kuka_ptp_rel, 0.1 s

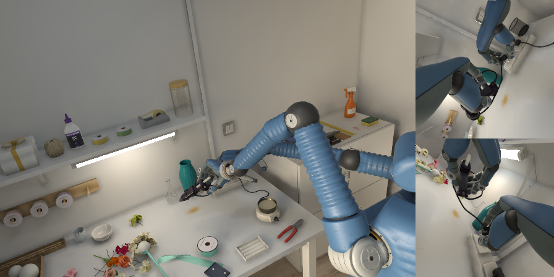R joints 82 -7 112 45 71 35 164, 911 292 125, 40 29 -87, 42 78 45, 28, tips 27 47 198, 37 100 199, 7 103 199, -22 97 194. L joints 150 -4 -14 110 -5 20 -22, 797 436 187, 37 47 -81, -93 27 -26, 25, tips 29 -50 197, 37 -104 200, 7 -97 200, -22 -89 192. Torso joints 59. Camera -441 898 1082, 84 -34 -43, -44 -89 -15

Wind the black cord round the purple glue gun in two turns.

R: PTP_REL {A1 -0.67, A2 -0.73, A3 0.57, A4 -0.39, A5 1.67, A6 0.38, A7 -1.00}
R: GRIP(13.3)
L: PTP_REL {A1 -0.31, A2 -0.29, A3 -0.34, A4 0.07, A5 -0.99, A6 -2.57, A7 -0.90}
L: GRIP(9.7)
